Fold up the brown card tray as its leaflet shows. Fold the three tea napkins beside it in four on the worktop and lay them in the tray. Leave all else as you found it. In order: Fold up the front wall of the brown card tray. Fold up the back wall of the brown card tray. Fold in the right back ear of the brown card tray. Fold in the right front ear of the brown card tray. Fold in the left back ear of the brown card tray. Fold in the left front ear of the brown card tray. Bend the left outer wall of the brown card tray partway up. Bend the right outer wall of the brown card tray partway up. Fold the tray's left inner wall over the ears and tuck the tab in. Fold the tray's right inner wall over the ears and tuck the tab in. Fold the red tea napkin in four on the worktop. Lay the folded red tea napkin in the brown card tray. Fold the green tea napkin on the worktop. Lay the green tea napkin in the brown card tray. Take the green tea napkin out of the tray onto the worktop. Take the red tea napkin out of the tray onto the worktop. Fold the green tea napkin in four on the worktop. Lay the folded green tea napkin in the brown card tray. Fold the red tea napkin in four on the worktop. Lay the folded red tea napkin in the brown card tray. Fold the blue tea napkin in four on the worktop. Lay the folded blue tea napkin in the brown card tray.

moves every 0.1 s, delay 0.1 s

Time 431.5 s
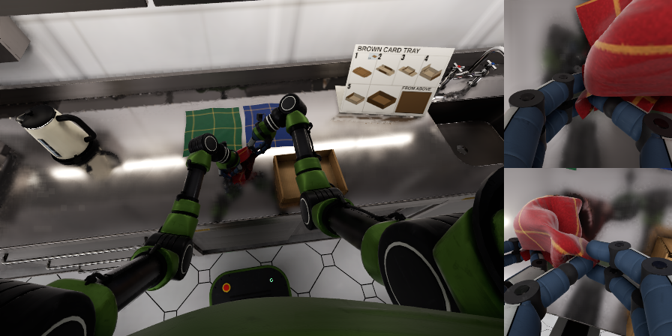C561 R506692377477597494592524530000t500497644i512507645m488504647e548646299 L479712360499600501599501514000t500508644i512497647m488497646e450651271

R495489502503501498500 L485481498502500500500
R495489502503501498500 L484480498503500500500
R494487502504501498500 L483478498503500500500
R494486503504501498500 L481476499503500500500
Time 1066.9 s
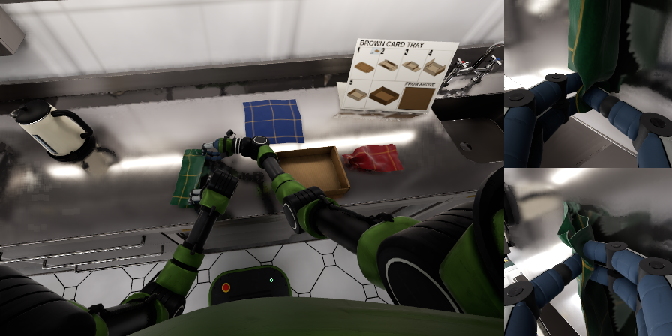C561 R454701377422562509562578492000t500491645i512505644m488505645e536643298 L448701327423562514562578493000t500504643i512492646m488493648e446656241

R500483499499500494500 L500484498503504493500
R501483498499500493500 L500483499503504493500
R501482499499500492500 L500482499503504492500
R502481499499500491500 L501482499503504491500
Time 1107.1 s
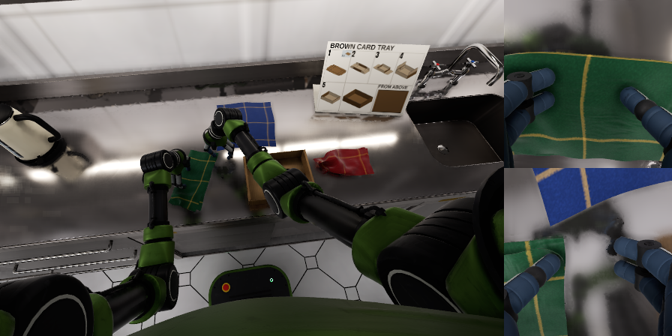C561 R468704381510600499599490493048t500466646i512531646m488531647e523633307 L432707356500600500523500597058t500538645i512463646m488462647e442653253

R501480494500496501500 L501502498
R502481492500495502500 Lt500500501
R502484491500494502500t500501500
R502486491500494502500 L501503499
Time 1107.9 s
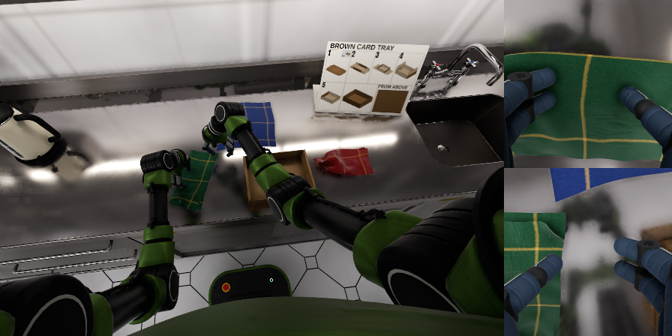C561 R468695378507600500600493501046t500468646i512531646m488531647e526636304 L432707356500600500523500597058t500538646i512463647m488463646e442654253

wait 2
L500503498t500495500i500505500m500506500
Lm500505500
Lt500495500i500505500m500505500
Lt500495500i500505500m500505500
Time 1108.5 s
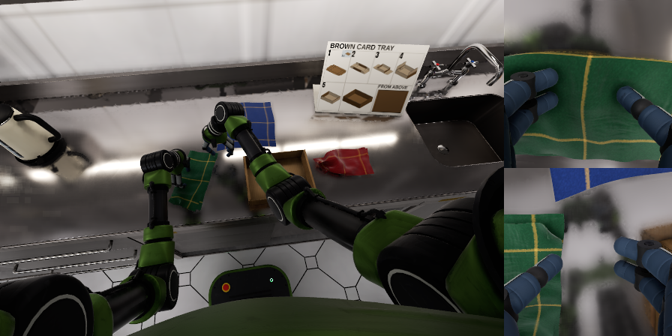C561 R468695378507600500600493501046t500468646i512531646m488531647e526636304 L432707356500600500523500597051t500534646i512466647m488466647e442653254

Lt500495500i500505500m500505500
Lt500495500i500505500m500505500
L501503498t500494500i500505500m500505500
Lt500494500i500505500m500505500
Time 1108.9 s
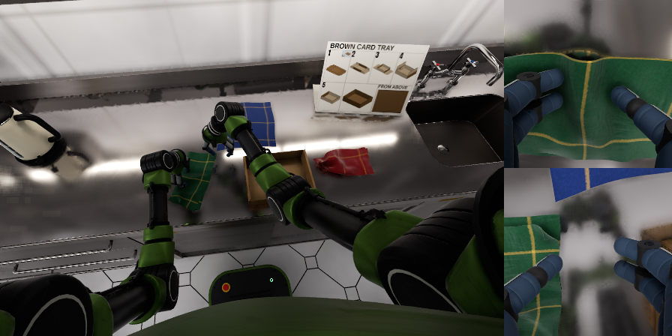C561 R468695378507600500600493501046t500468646i512531646m488531647e526636303 L432707356500600500523500597041t500529646i512471647m488471647e442654253

Lt500494500i500505500m500505500
Lt500495500i500505500m500505500
Lt500495500i500505500m500505500
Lt500495500i500505500m500505500
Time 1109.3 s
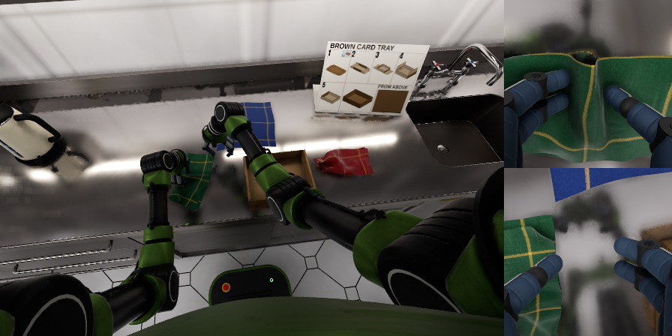C561 R468695378507600500600493501046t500468646i512531646m488531647e526636303 L432707356500600501523499597029t500522646i512477646m488476646e442654253

Lt500495500i500505500m500504500
L501504498t500495500i500505500m500504500
Lt500495500i500505500m500504500
L501503498t500495500i500505500m500504500
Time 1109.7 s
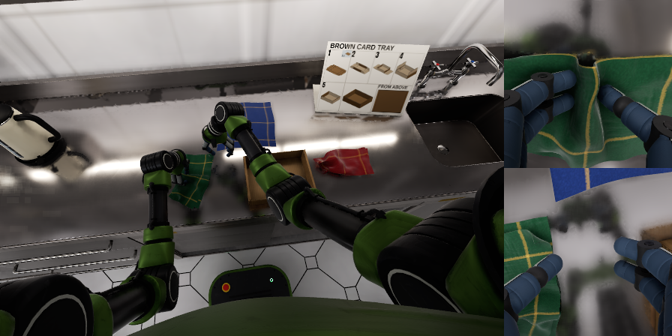C561 R468695378507600500600493501046t500468646i512531646m488531647e526636303 L432707356500600501523499597018t500517645i512482646m488481646e442654253

Lt500495500i500505500m500504500
Lt500495500i500505500m500504500
L500504498t500501500i500505500m500504500
Lt500501500i500506500m500505500
L500504498i500506500m500505500
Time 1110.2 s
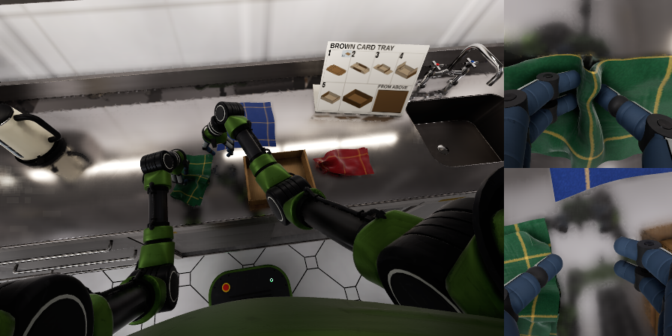C561 R468696378507600500600493501046t500468646i512531646m488531647e525636303 L432707356500600501523499597011t500513646i512485647m488484647e442654253

L501503498i500506500m500505500
Li500501500m500506500
Li500500499m500506499
Lm500507499
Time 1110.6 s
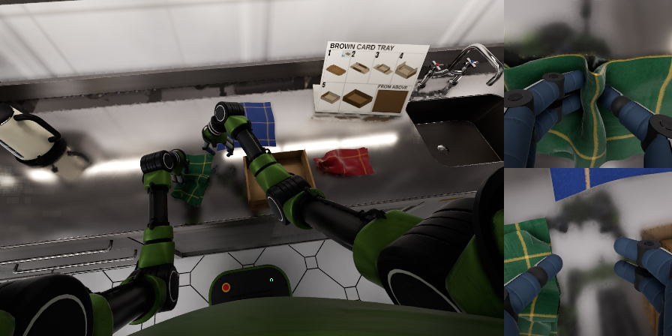C561 R468695378507600500600493501046t500468646i512531646m488531647e525636304 L432707356500600501523499597010t500516646i512489647m488488647e442654253

R501499499 Lt500490496i500509497m500508497
Lt500479490i500518493m500516493
Lt500470483i500524488m500523488
Lm500522488
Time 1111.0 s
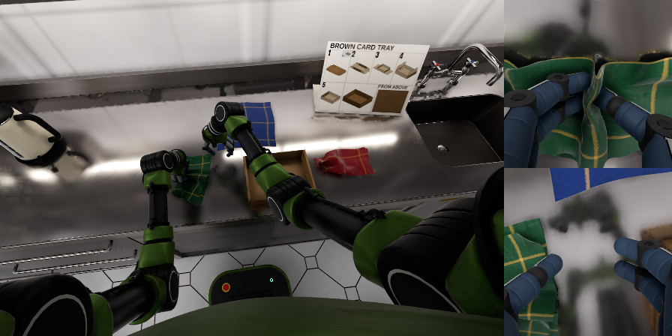C561 R468695378507600500600493501046t500468646i512531646m488531647e526636303 L432707356500600501523499597000t500508643i512495645m488493646e442654253

Li500519490
Lt500479488m500519490
L500503498
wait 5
L501504498
hold
L501503498
hold
hold
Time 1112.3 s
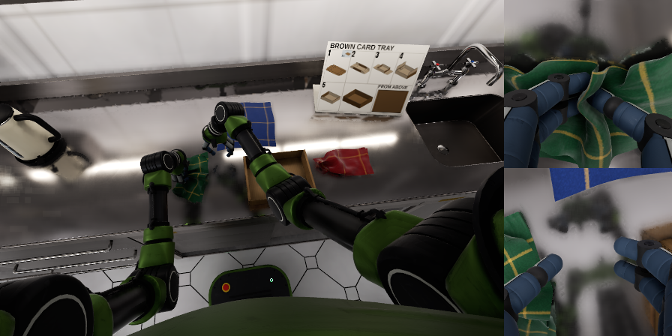C561 R468695378507600500600493501046t500468646i512531646m488531647e526636303 L432707356500600501523499597000t500507642i512495645m488494645e442654253

hold
L500504498
hold
L500503498
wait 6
R502498498501496501500t500501500m500499500 L500502498499500498500
R503496497502493502500t500507498i500495499m500495499 L500501498498500496500
R504494495503490502500t500502500i500497500m500497500 L500501498497501494500
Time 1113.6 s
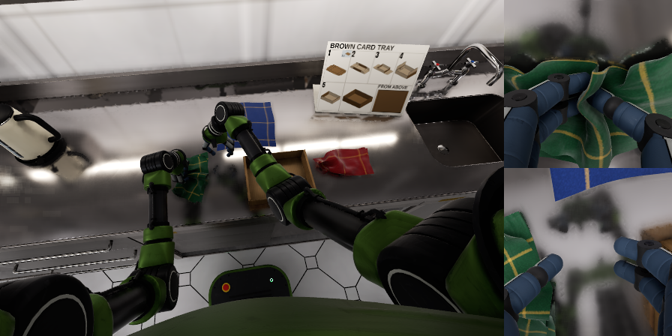C561 R469695378506600501600494503045t500469646i512531646m488530647e526636303 L432707356501600501523499597000t500507642i512495645m488494645e442654253

R504493495503489502500t500507498i500494499m500494499 L500500498497501492500
R505493494503488502500t500499501i500500501m500500501 L500499498497501491500
R505493494504488503500 L499499498497500490500
R505493493504487503500t500497501 L499499499496500489500
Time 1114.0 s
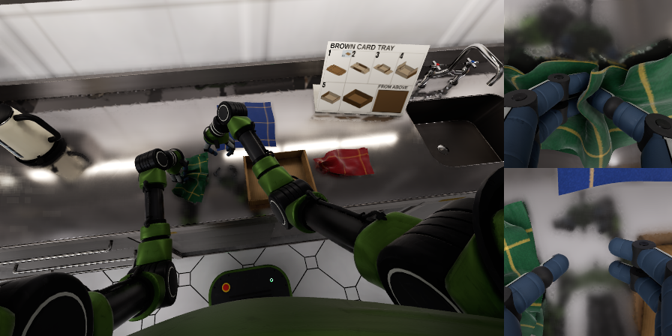C561 R470693377504600504599496514037t500473645i512527646m488527647e527638301 L432707356509600498524500597000t500507642i512495645m488494645e441653255

R504493493504486504500m500501500 L499499499496500488500
R504492493504484504500 L499498499497500489500
R504493492504483504500 L499499499498500490500
R504493491504482503500 L499499500498500491500
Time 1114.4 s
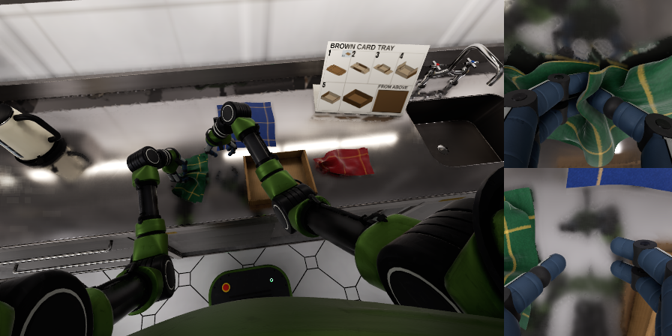C561 R471691375499600509596499530040t500471645i512528647m488528647e529640299 L432706356521598494523501597000t500507642i512495645m488494645e439653258

R503494490504482503500 L499499499498500493500
R503495490504481503500 L500500499499500495500
R503496490504480504500
R502497489504479504500
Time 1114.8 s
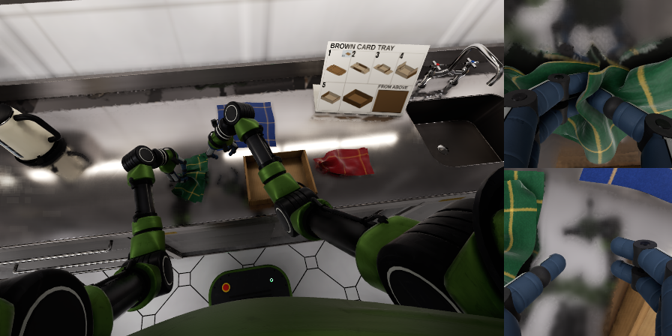C561 R472690372493599513588500548040t500471645i512528647m488528647e531641297 L432706356528596493524501597000t500507642i512495645m488494645e438652260

R500499489504478503500
R497499488504478503500
R494499488503478503500
R491499487503478503500
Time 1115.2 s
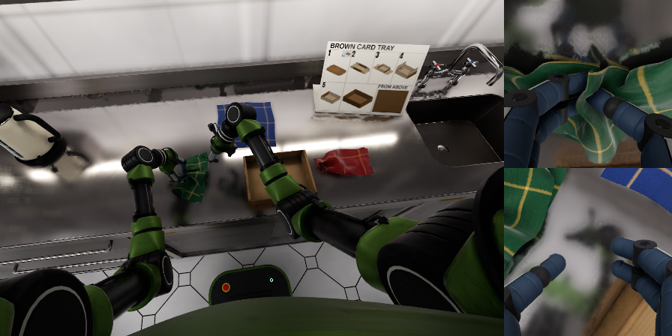C561 R471689369486598515574500567040t500471645i512528647m488528647e532642296 L431706356528596493523500597000t500507642i512495645m488494645e438652260

R488500487503478503500
R486500487502478503500
R485500487502479503500
R485499488501480503500
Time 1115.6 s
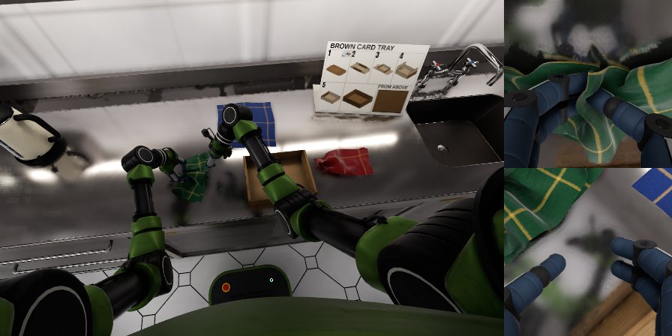C561 R467689365480597514556500583040t500471645i512528647m488528647e531642296 L432706356528596493523500597000t500507642i512495645m488494645e438652260

R485499488501481503500
R485499488501483503500
R486499488501484502500
R486501489501485502500
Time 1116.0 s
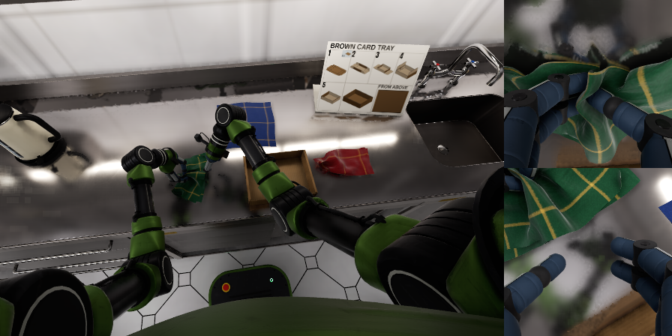C561 R462689362474596511539500592040t500471645i512528647m488528647e528640298 L432706356528596493523500597000t500507642i512495645m488494645e438652260

R486503489500485502500
R484505489500486502500
R484506490500487501500
R483506490500488501500
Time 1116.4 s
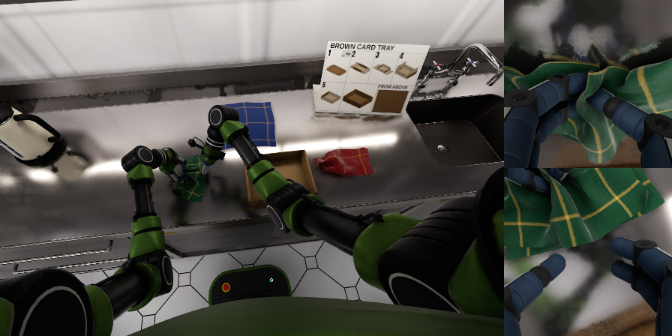C561 R457690359471595507524501597040t500471645i512528647m488528647e525639299 L432706356528596493523500597000t500507642i512495645m488494645e438652260

R484506490500489501500
R488504492
hold
hold
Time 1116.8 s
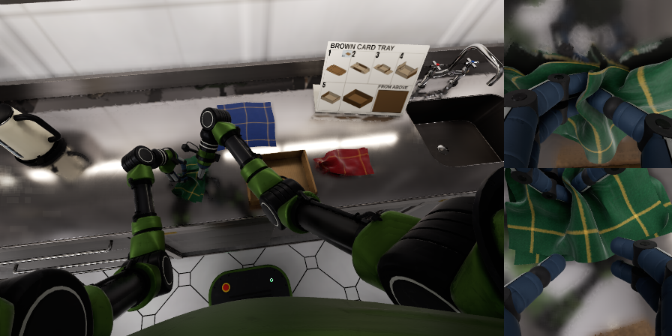C561 R452692356470595503513501599040t500471645i512528647m488528647e522636301 L432706356528596493523500597000t500507642i512495645m488494645e438652260

hold
hold
R500502500501499500500
R498504500
R496507500501499499500
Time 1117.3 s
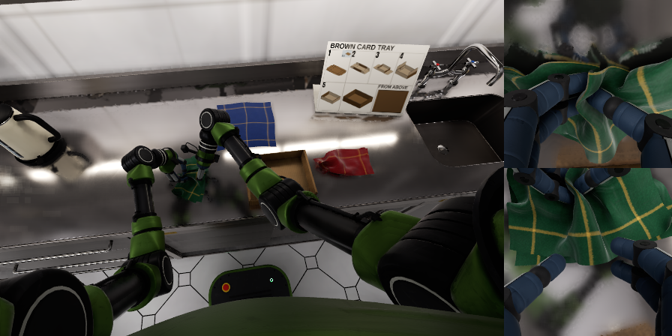C561 R452693356470595503512500599040t500471645i512528647m488528647e521636301 L432706356528596493523500597000t500507642i512495645m488494645e438652260

R495508500
R495510500500499499500
R495511501
R496513500
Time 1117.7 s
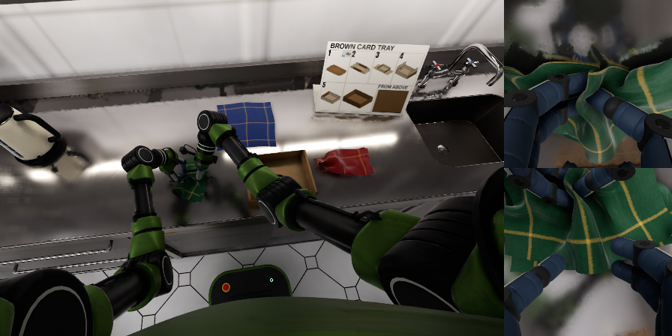C561 R450696356471596503511500599040t500471645i512528647m488528647e520635302 L432706356528596493523500597000t500507642i512495645m488494645e438652260

R496513500
R497514500
R497513500501500500500
R498513500
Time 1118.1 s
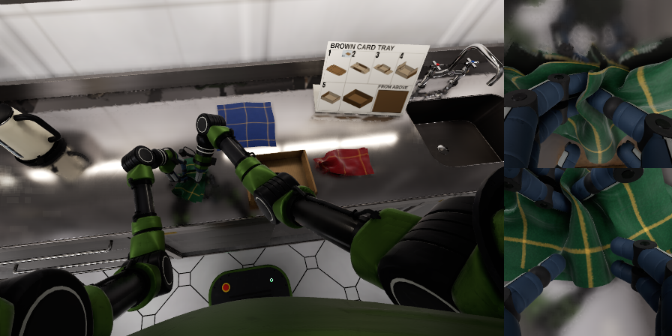C561 R449700357471596503511500599040t500471645i512528647m488528647e518633303 L432706356528596493523500597000t500507642i512495645m488494645e438652260

R499512500
R500510499
R500508499
R501505499
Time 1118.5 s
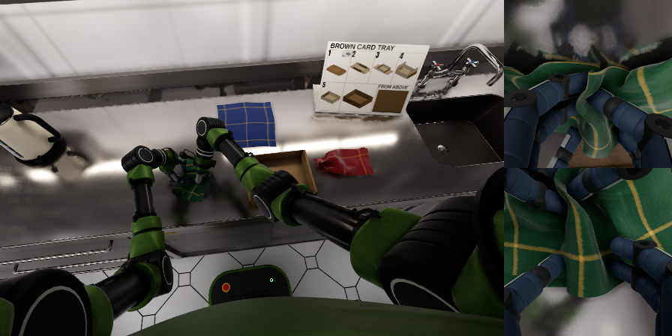C561 R448704357471596504511499599040t500471645i512528647m488528647e517632304 L432706356528596493523500597000t500507642i512495645m488494645e438652260

hold
R501501499
hold
hold
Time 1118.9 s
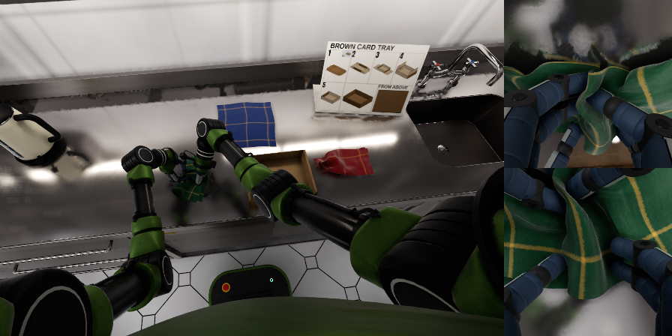C561 R448705357471596504511499599040t500471645i512528647m488528647e517631304 L432706356528596493523500597000t500507642i512495645m488494645e438652260

hold
Rt500504500i500495500m500495500
Rt500505500
Rt500505500i500494500m500494500
Rt500505500i500494500m500494500
Rt500505500i500494500m500494500
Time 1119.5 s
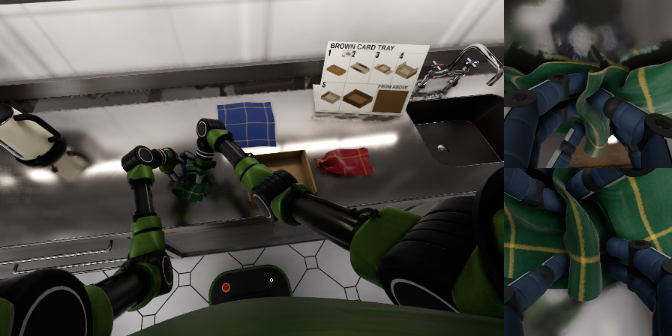C561 R448705357471596504511499599031t500476645i512523647m488523647e517631304 L432706356528596493523500597000t500507642i512495645m488494645e438652260

Rt500505500i500494500m500494500
Rt500505500i500494500m500494500
Rt500505500i500494500m500494500
Rt500505500i500494500m500494500
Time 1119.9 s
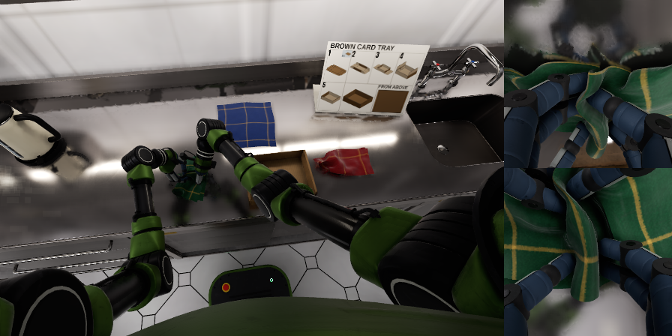C561 R448705357471596504511499599018t500481645i512516647m488517647e517631304 L432706356528596493523500597000t500507642i512495645m488494645e438652260

Rt500505500i500494500m500494500
Rt500505500i500494500m500494500
Rt500505500i500494500m500494500
Rt500505500i500494499m500494499
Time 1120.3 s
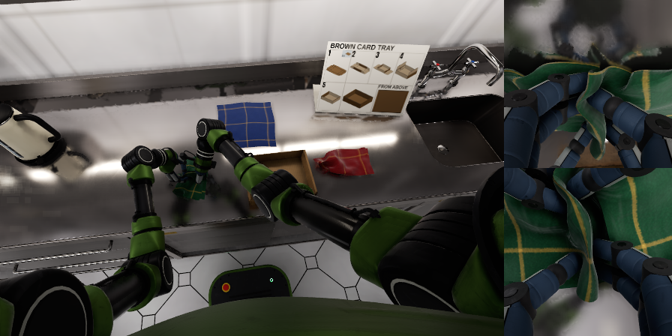C561 R448705357471596504511499599005t500487646i512510647m488510647e517631304 L432706356528596493523500597000t500507642i512495645m488494645e438652260

Rt500506500i500493499m500493499
Rt500502499i500493499m500493499
Rt500504499i500497499m500496499
Rt500509496i500493497m500493497
Rt500514494i500491495m500490495
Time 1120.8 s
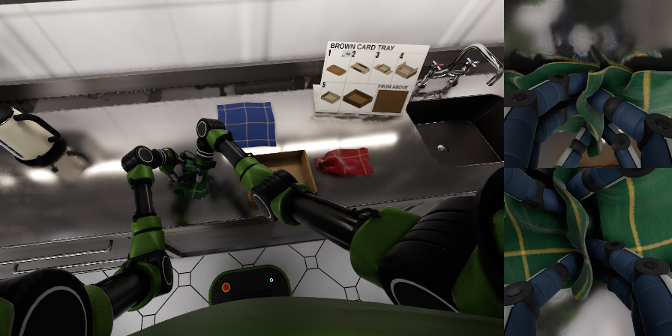C561 R448705357471596504511499599001t500488647i512506648m488507648e517631305 L432706356528596493523500597000t500507642i512495645m488494645e438652260

Rt500515493i500489494m500489494
Ri500489495
Rm500488495
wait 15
R501495499500499500500 L501494500500496500500t500481489i500518491m500517491
R501490498499497500500 L501488500500493500500t500485493i500514494m500514494
R502485498499497501500 L501482501500490501500t500488495i500511495m500511495
R502481498499496501500 L501479501500489501500t500491496i500510496m500509496
